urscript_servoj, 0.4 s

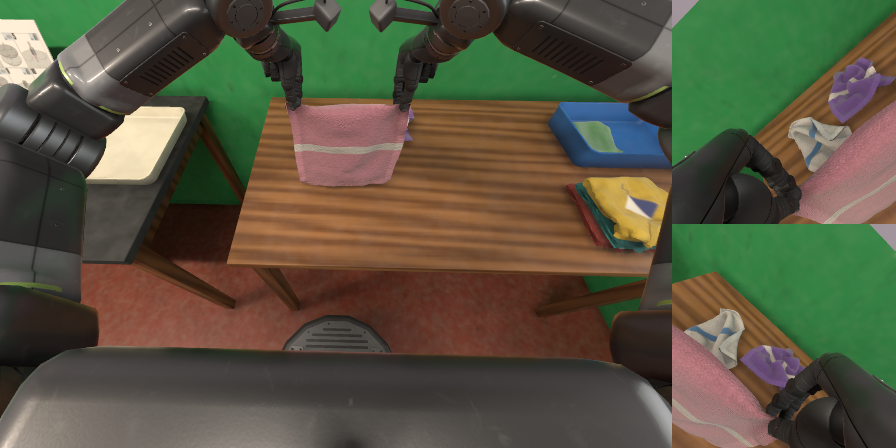R joints 101 38 -82 103 68 -82 59, 530 -121 279, 0 0 -100, 99 11 0, 0, tips 15 38 125, 25 51 126, 7 54 126, -10 43 56, -22 42 51. L joints 89 31 -66 102 59 -93 57, 530 96 279, 0 0 -100, -99 10 0, 0, tips 15 -38 125, 22 -43 123, 7 -52 126, -10 -42 56, -22 -42 51. Torso joints 290. Base. Camera 82 1 564, 50 1 -87, 2 -100 0
servoj([1.7661, 0.6651, -1.4339, 1.7961, 1.1867, -1.4331, 1.0284]) # right
rq_move(255) # right
set_thumb([0.015, 0.038, 0.125]) # right
set_index([0.025, 0.051, 0.126]) # right
set_middle([0.007, 0.054, 0.126]) # right
set_ring([-0.010, 0.043, 0.056]) # right
set_little([-0.022, 0.042, 0.051]) # right
servoj([1.5537, 0.5494, -1.1541, 1.7788, 1.0254, -1.6273, 0.9903]) # left
rq_move(255) # left
set_thumb([0.015, -0.038, 0.125]) # left
set_index([0.022, -0.043, 0.123]) # left
set_middle([0.007, -0.052, 0.126]) # left
set_ring([-0.010, -0.042, 0.056]) # left
set_little([-0.022, -0.042, 0.051]) # left
set_torso([0.290])
set_base([0.000, 0.000, 0.0000])

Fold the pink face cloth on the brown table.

servoj([1.7652, 0.6658, -1.4343, 1.7974, 1.1853, -1.4324, 1.0299]) # right
set_thumb([0.020, 0.077, 0.106]) # right
set_index([0.018, 0.033, 0.117]) # right
set_middle([0.004, 0.035, 0.115]) # right
set_ring([-0.011, 0.042, 0.056]) # right
servoj([1.5518, 0.5530, -1.1540, 1.7823, 1.0244, -1.6263, 0.9911]) # left
set_thumb([0.020, -0.075, 0.105]) # left
set_index([0.019, -0.034, 0.118]) # left
set_middle([0.004, -0.032, 0.115]) # left
set_ring([-0.011, -0.042, 0.056]) # left
set_little([-0.021, -0.042, 0.051]) # left
